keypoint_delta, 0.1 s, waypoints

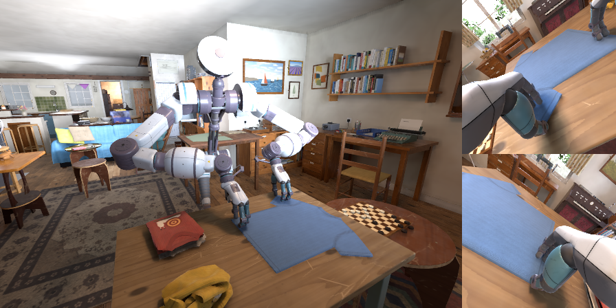R 28 521 799, 0 100 -1, 44 0 -90, 44, tips 21 26 153, 30 90 155, 6 90 155. L 254 521 1013, 0 100 0, -44 0 90, 44, tips 22 -26 153, 30 -90 155, 5 -90 155. Base. Camera 1308, 0 27 96, 100 2 0

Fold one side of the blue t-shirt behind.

R500504497508500486492500518t501516497i500490498m500494499 L500502497508500485492500519t501483497i500511498m500505499 B500500500
